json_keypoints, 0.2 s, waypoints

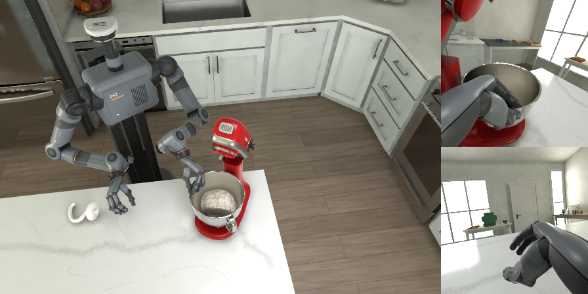R 514 -238 1042, 81 14 -57, 42 -81 40, 36, tips 17 21 124, 26 73 124, 6 73 125, -15 74 121. L 638 2 1103, 48 -53 -70, -74 -67 -1, 0, tips 16 -42 122, 24 -54 125, 6 -56 124, -14 -59 120. Base. Camera 1341 -314 2255, -54 36 -76, 57 82 -2
{"right": {"points": [417.0, -254.4, 1109.6, 502.8, -215.1, 1030.4, 526.2, -260.3, 1052.9], "thumb": [16.9, 20.8, 123.7], "index": [25.9, 72.9, 124.4], "middle": [5.6, 73.0, 124.6], "ring": [-15.0, 73.5, 121.2]}, "left": {"points": [580.0, 65.0, 1186.4, 630.7, -5.0, 1102.6, 645.5, 8.3, 1102.8], "thumb": [15.8, -42.4, 122.2], "index": [24.1, -54.3, 125.5], "middle": [5.6, -56.2, 123.9], "ring": [-13.7, -58.8, 119.5]}, "base": [0.0, 0.0, 0.000]}

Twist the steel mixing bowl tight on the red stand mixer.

{"right": {"points": [416.1, -253.8, 1110.7, 501.6, -214.2, 1031.2, 525.2, -260.0, 1053.6], "thumb": [16.6, 20.0, 123.2], "index": [26.4, 73.0, 124.4], "middle": [5.6, 73.2, 124.6], "ring": [-15.2, 73.4, 121.2]}, "left": {"points": [577.6, 74.6, 1186.5, 623.1, 1.3, 1102.4, 639.5, 14.3, 1102.6], "thumb": [25.8, -84.4, 93.2], "index": [21.1, -21.2, 105.5], "middle": [5.6, -43.0, 116.4], "ring": [-13.7, -58.3, 119.1]}, "base": [-0.2, 0.0, 0.001]}
